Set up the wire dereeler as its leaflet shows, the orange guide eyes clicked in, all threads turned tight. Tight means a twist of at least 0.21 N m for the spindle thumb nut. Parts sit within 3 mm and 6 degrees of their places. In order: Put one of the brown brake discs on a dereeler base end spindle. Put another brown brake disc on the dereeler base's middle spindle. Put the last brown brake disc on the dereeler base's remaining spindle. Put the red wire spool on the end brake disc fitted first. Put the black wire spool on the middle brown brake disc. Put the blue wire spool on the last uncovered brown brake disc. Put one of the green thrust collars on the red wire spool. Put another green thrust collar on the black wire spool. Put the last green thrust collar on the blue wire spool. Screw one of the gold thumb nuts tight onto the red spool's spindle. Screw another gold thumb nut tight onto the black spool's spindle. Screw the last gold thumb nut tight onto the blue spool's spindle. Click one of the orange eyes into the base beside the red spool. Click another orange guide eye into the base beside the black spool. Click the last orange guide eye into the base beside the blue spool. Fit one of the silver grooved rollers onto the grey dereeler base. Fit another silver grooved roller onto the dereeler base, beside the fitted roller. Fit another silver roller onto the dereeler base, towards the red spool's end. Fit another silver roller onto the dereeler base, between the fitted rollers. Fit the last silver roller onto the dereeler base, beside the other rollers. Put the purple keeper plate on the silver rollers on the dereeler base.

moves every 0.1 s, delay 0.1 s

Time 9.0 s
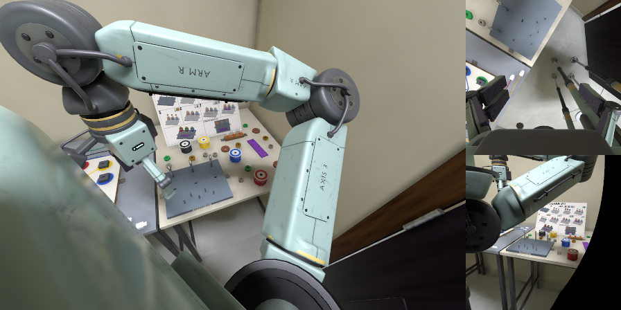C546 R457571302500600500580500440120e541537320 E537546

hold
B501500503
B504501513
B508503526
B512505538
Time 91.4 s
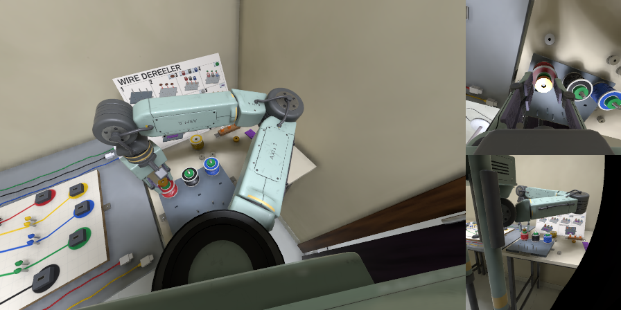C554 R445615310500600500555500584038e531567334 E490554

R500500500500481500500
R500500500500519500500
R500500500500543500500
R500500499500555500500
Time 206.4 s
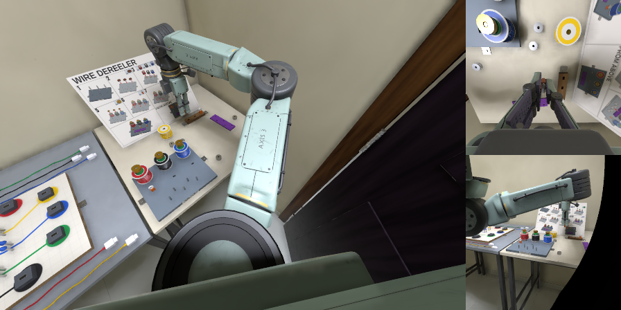C554 R450605384500600502432499573007e525552334 E490554

R494499434
R494503435
R494509436
R494514437e507501497
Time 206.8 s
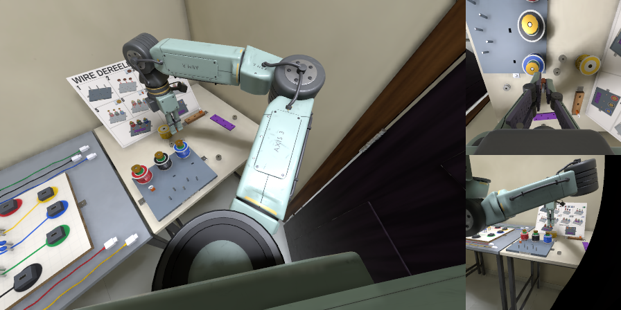C554 R447604356500600501432499573007e534547329 E490554

R495523440
R495532447
R497540463
R498542481
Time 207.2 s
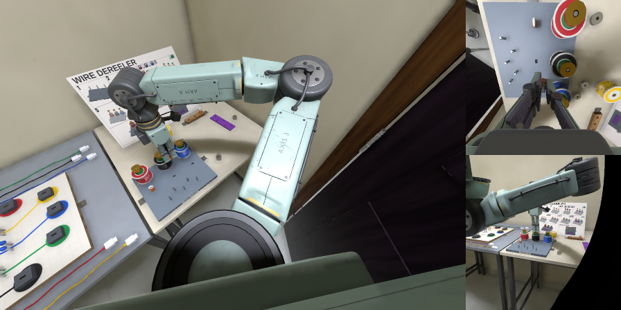C554 R445613331500600501432499573007e535548328 E490554

R499533493
R499521498
R500509500
hold
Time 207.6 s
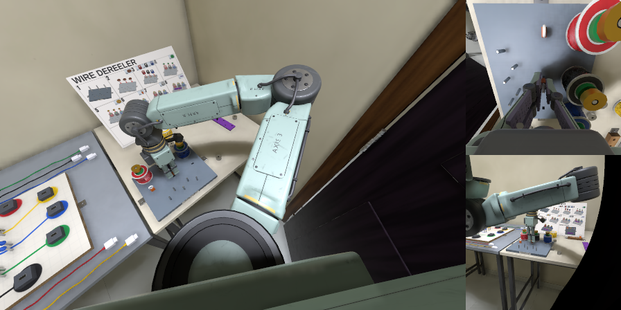C554 R445627326500600500432500573007e534553330 E490554

R500500500
hold
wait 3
R500501500
R499503500
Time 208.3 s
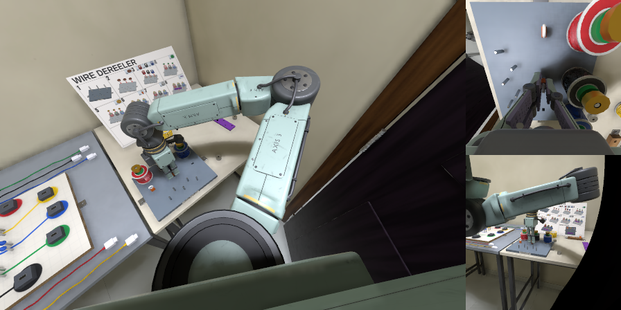C554 R445628326500600500432500573007e534553331 E490554

R499505500
R500505500
R500505500
R500506500
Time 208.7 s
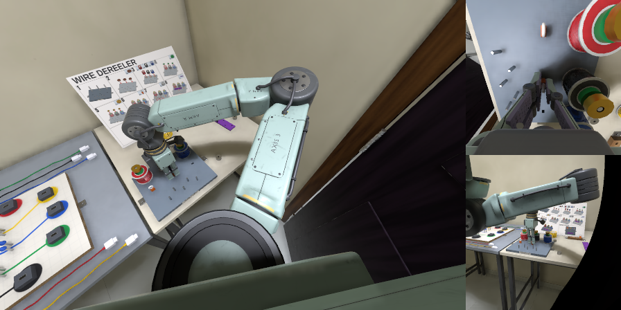C554 R445630326500600500432500573007e534554331 E490554

R500507500
R500506500
R500507500
R500509500
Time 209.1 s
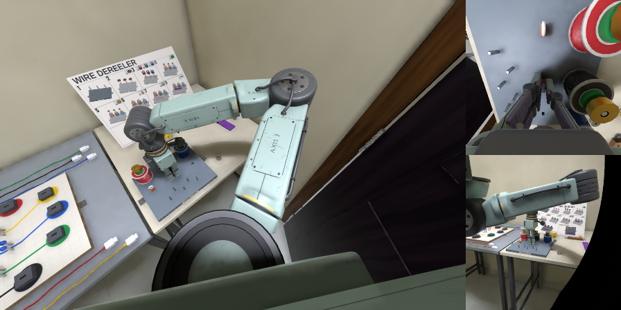C554 R444631326500600500432500573007e533555331 E490554

R500512500
hold
R499500500
hold
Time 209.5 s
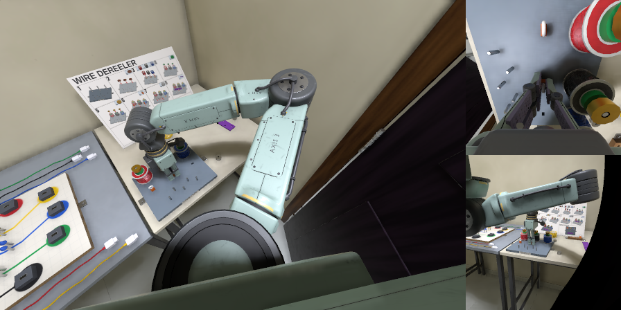C554 R444632326500600500432500573007e533555332 E490554

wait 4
R499499500
R499498500
hold
hold
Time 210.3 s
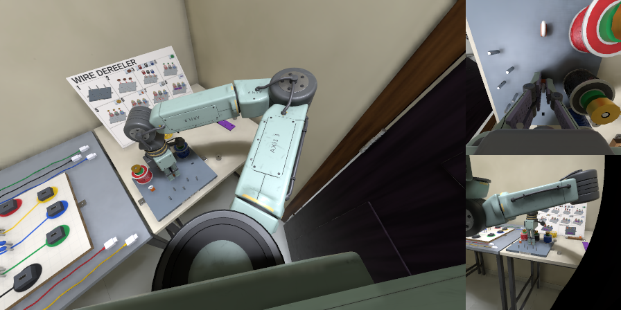C554 R445631326500600500432500573007e533554331 E490554

R500500500
hold
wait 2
R500500500500500500511
hold
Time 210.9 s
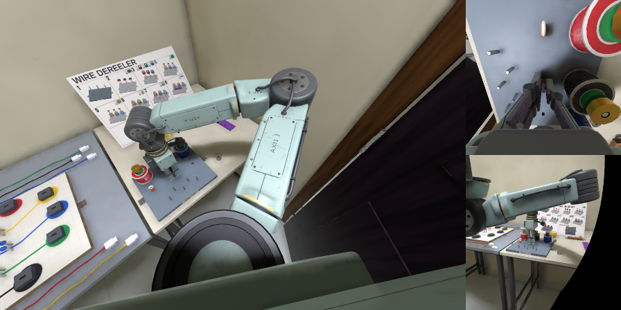C554 R445631326500600500432500573007e534554331 E490554

hold
hold
hold
hold
R500495500
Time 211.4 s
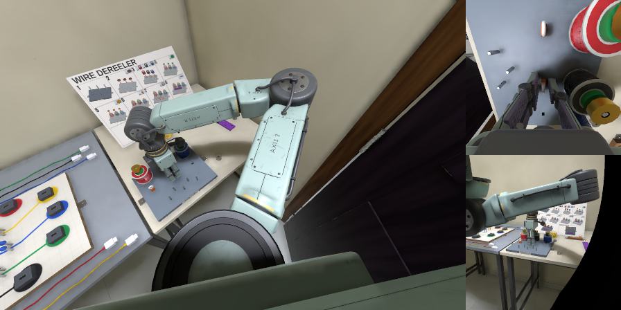C554 R445631326500600500432500573018e534554331 E490554

R500483500
R500469500
R499456500
R500453506
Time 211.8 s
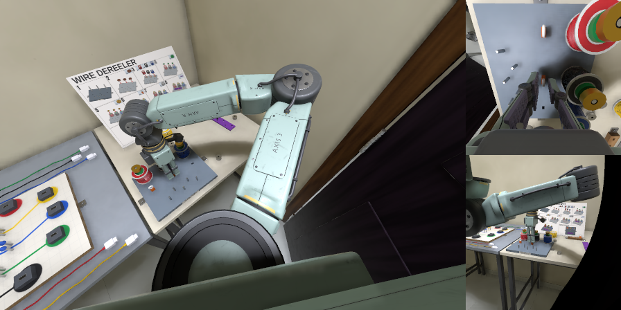C554 R445624326500600500432500573018e534551330 E490554

R503460520
R505470535499500500503
R507482549e502505501
R509493556
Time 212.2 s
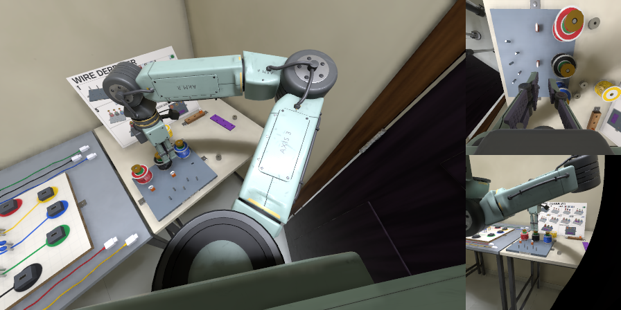C554 R446607334500600500432500573018e536544327 E490554

R510500560
R509504560
R509508560
R509511560
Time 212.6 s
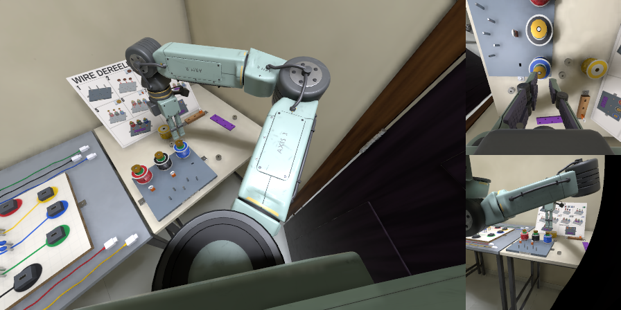C554 R449605359500600499432501573021e534548329 E490554

R509512559
R509513560
R510515560
R509516559
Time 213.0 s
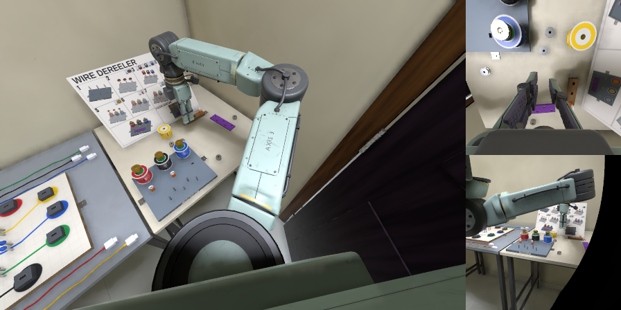C554 R453610384500600498432501573021e527554333 E490554

R509517558
R508518555
R507518548
R505516537
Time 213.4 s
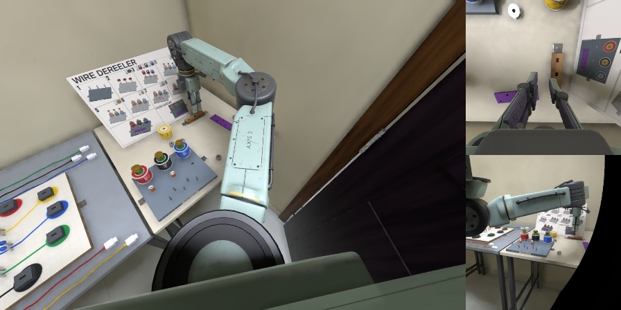C554 R457617409499600498432501573021e513561339 E490554

R503512522
R501509511
hold
R500502501
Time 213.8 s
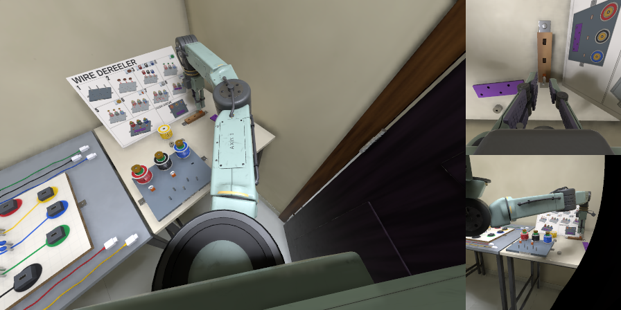C554 R459622419499600499432501573021e501565340 E490554

hold
hold
hold
R500507501
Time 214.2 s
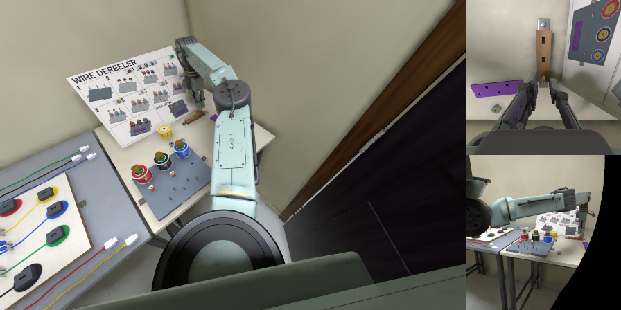C554 R459622420500600500432500573021e501565340 E490554

R501514501
R500518500
R500517500
R500512500
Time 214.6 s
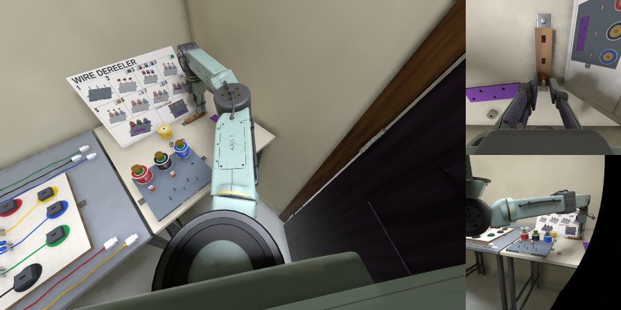C554 R459628420500600500432500573021e502568340 E490554

R500508500
hold
hold
R500500500500500500479
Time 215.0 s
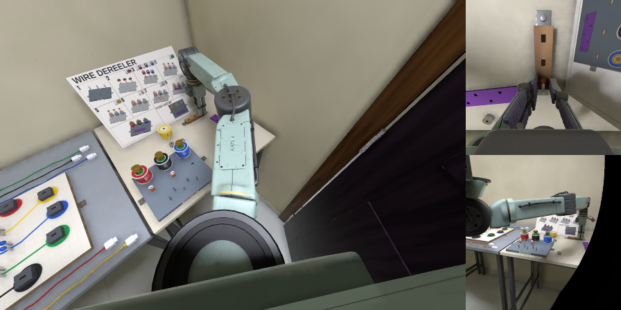C554 R459631420500600500432500573021e502570341 E490554

hold
R500500500
hold
hold
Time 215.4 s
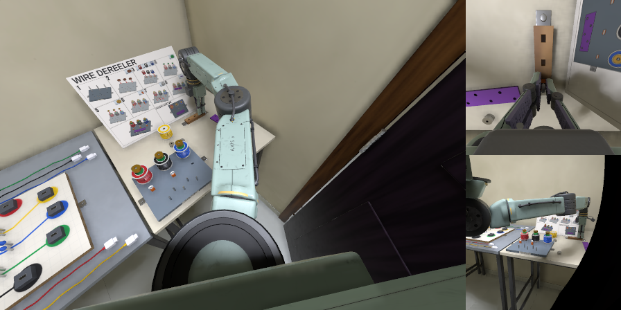C554 R459631420500600500432500573008e502570341 E490554

hold
hold
hold
hold
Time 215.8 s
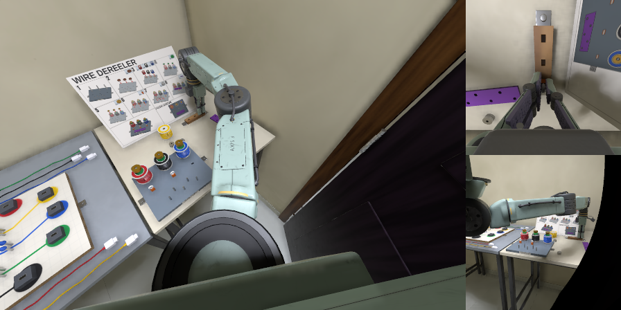C554 R459631420500600500432500573007e502570341 E490554

hold
R500488500
R500475497
R500462486
R501457474
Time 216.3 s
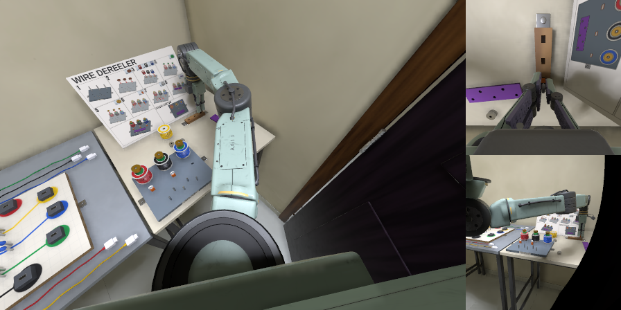C554 R459626419500600500432500573007e503567340 E490554

R501459461
R501466452
R501475447e541483486
R501481444e538487485
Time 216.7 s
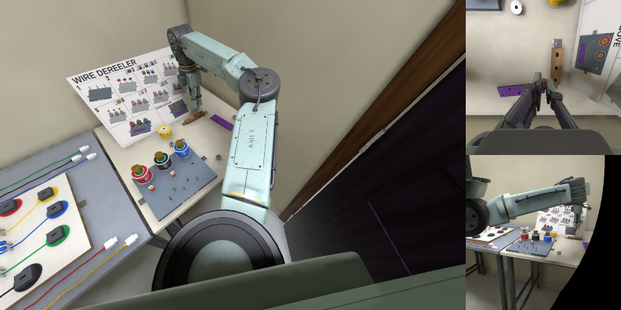C554 R459609404500600501432499573007e519556336 E490554

R501486441499500500500
R501490440
R501496441
R501502440
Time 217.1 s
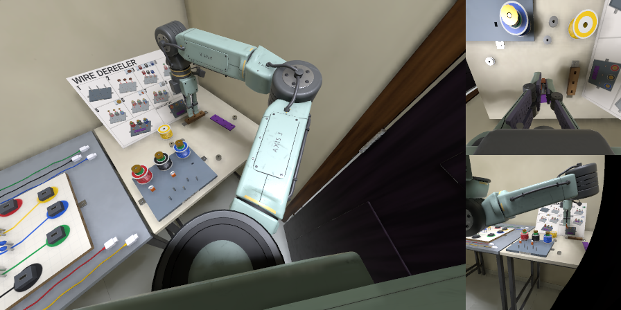C554 R460603380500600502432499573007e535550329 E490554

R500510440
R500518443
R501529449e516510493
R501538457
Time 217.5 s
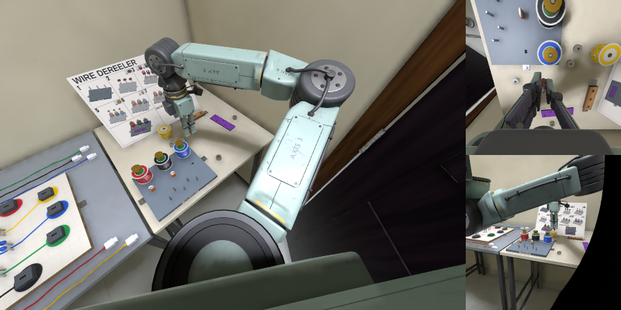C554 R460606355500600501432499573007e545547323 E490554

R500542470
R499539483
R499528493
R500517498
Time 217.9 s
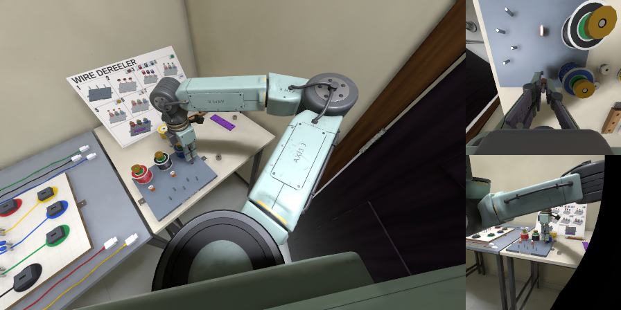C554 R460623341500600500432500573007e548553323 E490554

R500508500
hold
R500500500
hold
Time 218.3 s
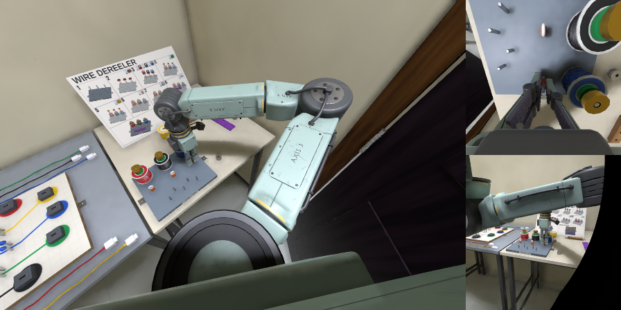C554 R460628341500600500432500573007e548556323 E490554

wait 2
R500501500
R500503500
R500505500
R500505500
R500505500
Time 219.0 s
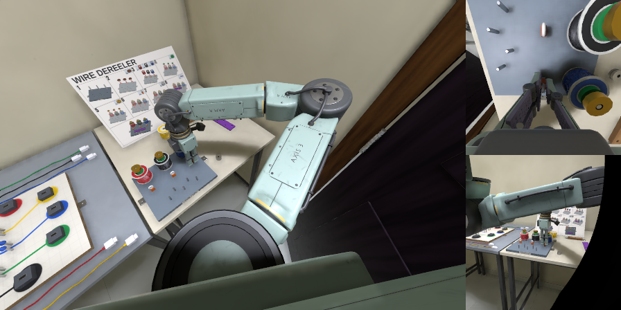C554 R460629341500600500432500573007e548556323 E490554

R501505501
R501505501
R501505500
R501506500
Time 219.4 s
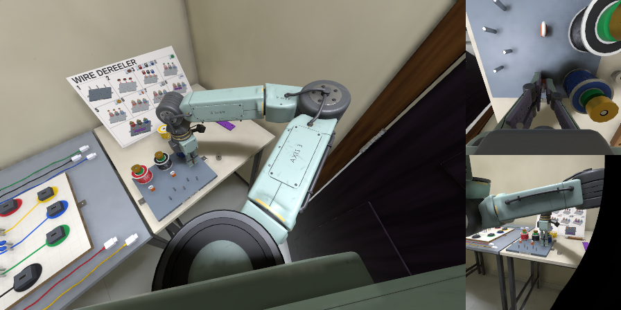C554 R460631341500600500432500573007e548557324 E490554

R501507500
R501509500
R501512500
hold
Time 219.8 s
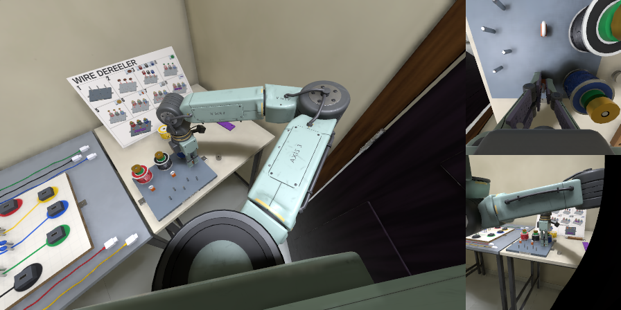C554 R460631341499600500432499573007e548557324 E490554

R500501501
hold
hold
hold
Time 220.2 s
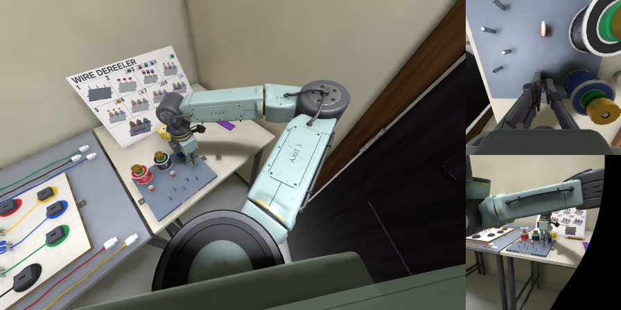C554 R460631340500600500432500573007e548557324 E490554

hold
hold
R501499501
R501498501
hold
hold
R500500500500500500500
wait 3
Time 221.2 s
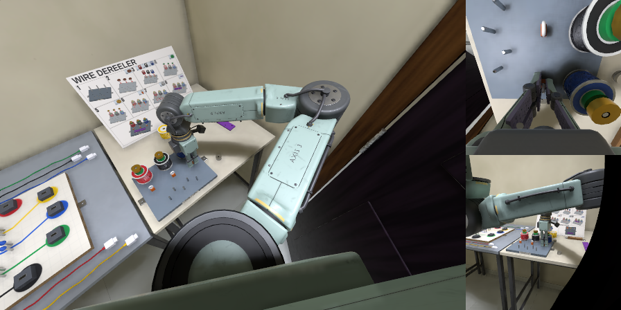C554 R460631340500600500432500573007e548557324 E490554

R500500500500500500511
hold
hold
hold
R500495500
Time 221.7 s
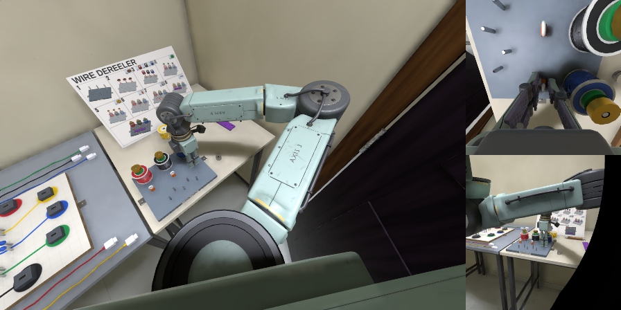C554 R460631341500600500432500573018e548557324 E490554

R501481500
R501468501
R500458501
R504462501500500499500
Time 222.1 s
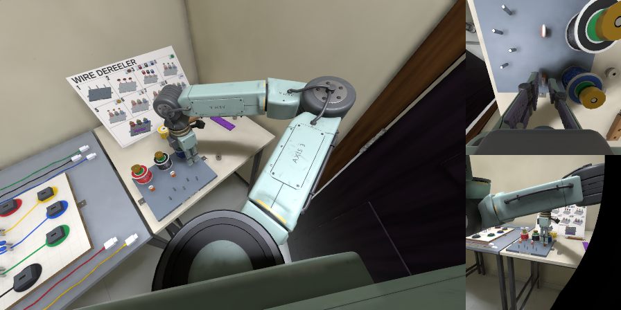C554 R460624341499600500432500573018e549553322 E490554

R514478504
R527500509500500500519
R541518514
R547527515e534521477
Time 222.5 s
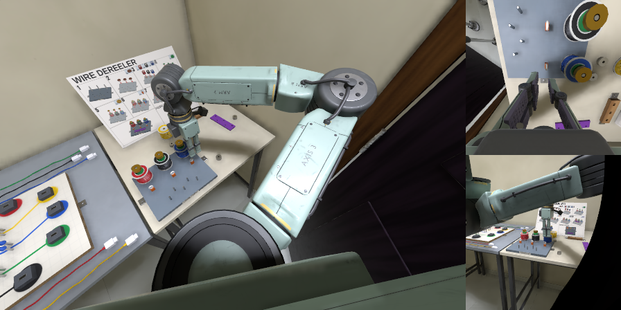C554 R467614343500600500432500573019e553549318 E490554

R543528514e528522480
R534526511
R520520506
R508512503
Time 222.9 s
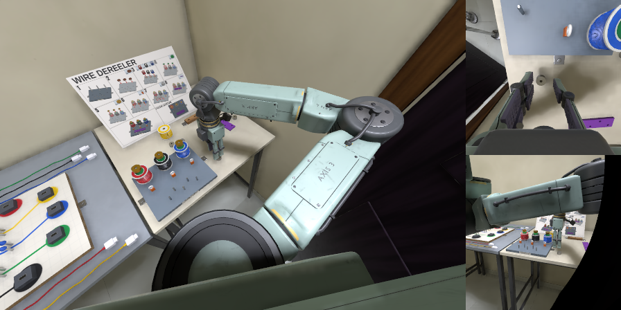C554 R484626349500600500432500573037e565558309 E490554

R502505501
hold
hold
hold
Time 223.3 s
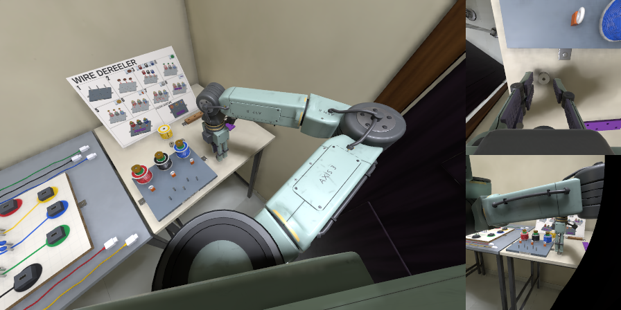C554 R487629349500600500432500573037e567559308 E490554

hold
R499510500
R499518500
R499517500
R500509500500500500476
